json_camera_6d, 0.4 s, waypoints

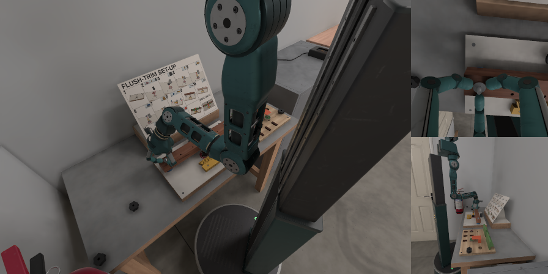R -167 102 802, 4 69 72, 97 -20 14, 26, tips 0 -22 136, 19 11 136, -19 11 136. Base. Camera 709, -5 -69 -72
{"arm": {"position": [-0.167, 0.102, 0.802], "rotation": [-0.244, -0.693, 0.678, 0.969, -0.205, 0.140], "gripper": 0.026, "thumb": [0.000, -0.022, 0.136], "index": [0.019, 0.011, 0.136], "middle": [-0.019, 0.011, 0.136]}, "base": [0.000, 0.000, 0.000]}

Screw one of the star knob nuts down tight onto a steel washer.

{"arm": {"position": [-0.168, 0.083, 0.782], "rotation": [-0.244, -0.696, 0.675, 0.969, -0.209, 0.135], "gripper": 0.027, "thumb": [0.000, -0.022, 0.136], "index": [0.020, 0.011, 0.136], "middle": [-0.018, 0.011, 0.136]}, "base": [0.000, 0.000, 0.000]}
